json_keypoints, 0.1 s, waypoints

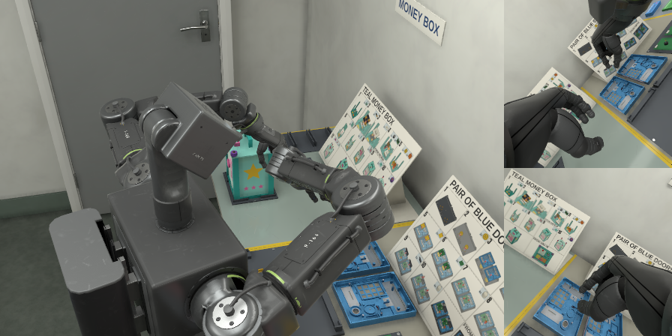R 486 181 236, 15 21 -97, 97 -24 10, 3, tips 10 27 103, 18 49 107, 5 37 61, -8 34 54, -18 33 48. L 432 330 264, 0 -1 -100, -88 48 -1, 30, tips 13 -18 104, 20 -60 105, 5 -60 105, -8 -34 56, -18 -33 50. Base. Camera -148 -707 1092, 36 73 -58, 89 -46 -2
{"right": {"points": [467.6, 155.4, 352.3, 474.7, 183.5, 235.3, 497.1, 177.8, 237.6], "thumb": [10.0, 27.0, 103.5], "index": [17.5, 49.2, 107.3], "middle": [5.4, 36.5, 61.2], "ring": [-8.3, 33.7, 53.9], "little": [-17.6, 32.8, 48.3]}, "left": {"points": [431.2, 330.7, 384.4, 409.9, 341.9, 264.3, 453.5, 318.0, 264.6], "thumb": [13.0, -18.0, 104.2], "index": [20.2, -60.4, 105.0], "middle": [5.3, -60.3, 104.9], "ring": [-8.3, -33.5, 55.7], "little": [-18.0, -32.9, 50.2]}, "base": [0.0, 0.0, 0.000]}

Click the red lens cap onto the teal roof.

{"right": {"points": [479.4, 110.7, 351.5, 481.4, 142.4, 234.3, 516.9, 133.5, 238.3], "thumb": [10.2, 18.7, 103.5], "index": [16.7, 60.0, 106.4], "middle": [5.4, 36.7, 61.9], "ring": [-8.4, 33.8, 54.4], "little": [-17.7, 32.8, 50.1]}, "left": {"points": [431.5, 330.7, 384.3, 409.9, 341.6, 264.1, 454.1, 317.5, 264.5], "thumb": [13.5, -17.3, 104.1], "middle": [5.3, -60.9, 104.8], "ring": [-8.3, -34.0, 55.4], "little": [-17.8, -32.9, 50.3]}, "base": [-0.3, 0.3, 0.001]}
